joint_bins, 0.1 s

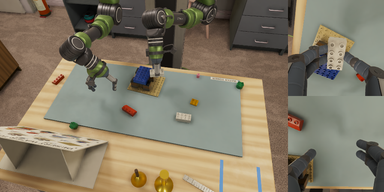R joints 2 14 93 42 -109 94, 539 -171 96, 0 0 -100, 12 -99 0, 78, tips 0 -48 145, 12 47 146, -12 47 146. L joints -34 -4 120 -29 -89 -137, 422 51 125, -3 0 -100, 96 26 -3, 25, tips 0 21 144, 12 -21 147, -12 -21 146. Torso joints 609. Base. Camera 1065 198 816, -57 -20 -80, -24 97 -6

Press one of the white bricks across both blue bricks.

128 128 128 128 128 128 159 128 128 128 128 128 128 128 128 128 121 129 126 132 132 122 20 128 128 128 128 128 128 128 128 128 128 128 128 128
